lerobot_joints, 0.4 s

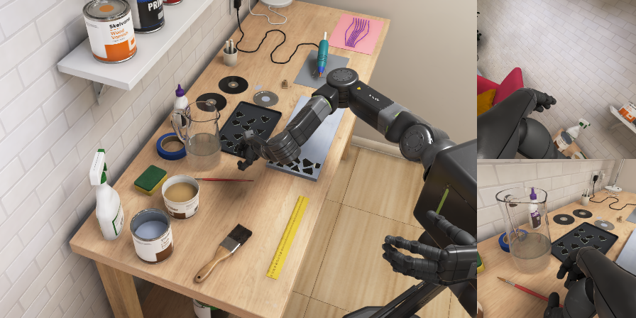R joints 33 83 -40 118 -146 99 -29, 401 -543 980, 52 -19 -83, -34 -94 0, 12, tips 17 27 106, 18 66 107, 6 43 74, -10 40 66, -22 39 60. L joints 83 44 -22 141 67 -82 126, 333 73 1369, 26 -94 -21, -96 -24 -11, 96, tips 15 12 123, 21 -106 124, 4 -106 125, -13 -107 122, -28 -104 102. Torso joints 316. Camera 815 420 2055, -28 -64 -71, -92 39 1
{"right_j1.pos": 33.2, "right_j2.pos": 83.1, "right_j3.pos": -39.8, "right_j4.pos": 117.9, "right_j5.pos": -145.6, "right_j6.pos": 98.9, "right_j7.pos": -28.5, "right_grip.pos": 13, "right_thumb_x.pos": 17.2, "right_thumb_y.pos": 27.4, "right_thumb_z.pos": 106.3, "right_index_x.pos": 17.6, "right_index_y.pos": 66.3, "right_index_z.pos": 107.5, "right_middle_x.pos": 6.1, "right_middle_y.pos": 43.3, "right_middle_z.pos": 73.9, "right_ring_x.pos": -9.7, "right_ring_y.pos": 39.9, "right_ring_z.pos": 66.1, "right_little_x.pos": -21.7, "right_little_y.pos": 39.3, "right_little_z.pos": 59.7, "left_j1.pos": 83.1, "left_j2.pos": 44.2, "left_j3.pos": -22.2, "left_j4.pos": 140.6, "left_j5.pos": 66.8, "left_j6.pos": -82.5, "left_j7.pos": 126.0, "left_grip.pos": 100, "left_thumb_x.pos": 15.0, "left_thumb_y.pos": 11.9, "left_thumb_z.pos": 123.1, "left_index_x.pos": 21.1, "left_index_y.pos": -105.6, "left_index_z.pos": 124.2, "left_middle_x.pos": 4.0, "left_middle_y.pos": -106.2, "left_middle_z.pos": 125.3, "left_ring_x.pos": -12.6, "left_ring_y.pos": -106.9, "left_ring_z.pos": 121.5, "left_little_x.pos": -28.2, "left_little_y.pos": -104.4, "left_little_z.pos": 102.2, "t1.pos": 315.8}

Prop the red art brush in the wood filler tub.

{"right_j1.pos": 33.9, "right_j2.pos": 75.2, "right_j3.pos": -44.8, "right_j4.pos": 107.4, "right_j5.pos": -147.9, "right_j6.pos": 98.1, "right_j7.pos": -29.8, "right_grip.pos": 13, "right_thumb_x.pos": 17.2, "right_thumb_y.pos": 27.3, "right_thumb_z.pos": 106.3, "right_index_x.pos": 17.7, "right_index_y.pos": 66.4, "right_index_z.pos": 107.5, "right_middle_x.pos": 6.0, "right_middle_y.pos": 43.4, "right_middle_z.pos": 73.9, "right_ring_x.pos": -9.8, "right_ring_y.pos": 39.9, "right_ring_z.pos": 65.9, "right_little_x.pos": -21.5, "right_little_y.pos": 39.3, "right_little_z.pos": 59.7, "left_j1.pos": 83.0, "left_j2.pos": 44.3, "left_j3.pos": -22.2, "left_j4.pos": 140.7, "left_j5.pos": 66.8, "left_j6.pos": -82.4, "left_j7.pos": 126.0, "left_grip.pos": 100, "left_thumb_x.pos": 15.0, "left_thumb_y.pos": 11.9, "left_thumb_z.pos": 123.1, "left_index_x.pos": 21.1, "left_index_y.pos": -105.6, "left_index_z.pos": 124.2, "left_middle_x.pos": 4.0, "left_middle_y.pos": -106.2, "left_middle_z.pos": 125.3, "left_ring_x.pos": -12.6, "left_ring_y.pos": -106.9, "left_ring_z.pos": 121.5, "left_little_x.pos": -28.2, "left_little_y.pos": -104.4, "left_little_z.pos": 102.2, "t1.pos": 316.3}
